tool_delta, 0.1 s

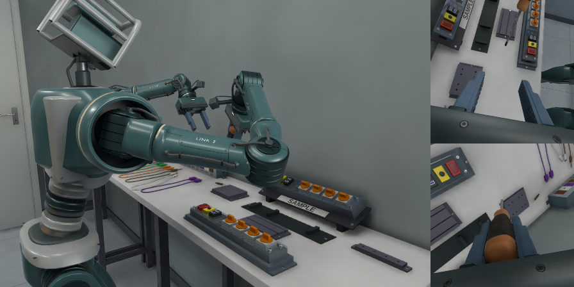R 52 184 1030, -20 84 50, -32 -54 78, 29. L -55 166 1231, 37 75 -55, -83 0 -56, 50. Base. Camera 1288, 0 18 98, 100 1 0

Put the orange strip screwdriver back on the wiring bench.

R498550532486508488471 L500500500 B500500500
